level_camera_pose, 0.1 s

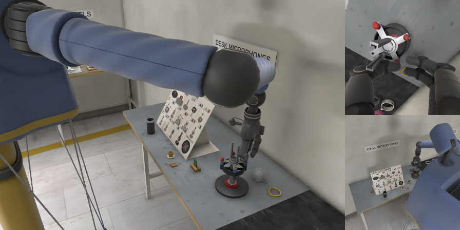R 284 650 896, 0 100 0, 57 0 82, 9, tips 0 -15 155, 15 17 160, -15 16 160. Base. Camera 797, -1 45 89, 100 3 0
R571662474500600500557500582009t500500500i500500500m500500500 B500500500

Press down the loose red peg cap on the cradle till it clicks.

R570665473500600500557500582013t500497503m500499500
